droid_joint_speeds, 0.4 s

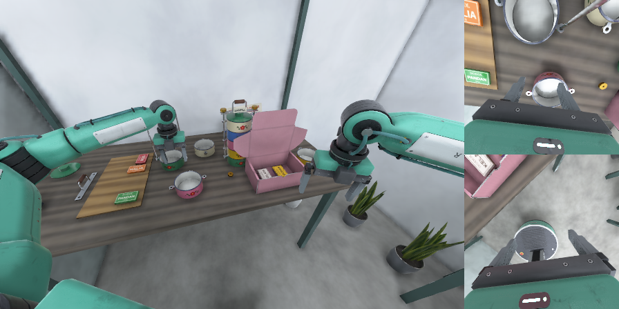R joints 103 44 -86 119 -75 97 -104, 473 -163 197, 0 0 -100, 0 -100 0, 110. L joints 92 61 -85 99 92 -96 65, 587 376 125, 0 0 -100, 44 -90 0, 68. Torso joints 489. Base. Camera 140 21 535, 78 19 -60, 23 -97 0

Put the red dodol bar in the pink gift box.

[0.01, 0.00, 0.00, 0.00, 0.01, 0.01, 0.00, 0.00, 0.04, 0.34, -0.08, -0.17, -0.02, 0.03, -0.54, 0.38, -0.004, 0.000, 0.000, 0.000]
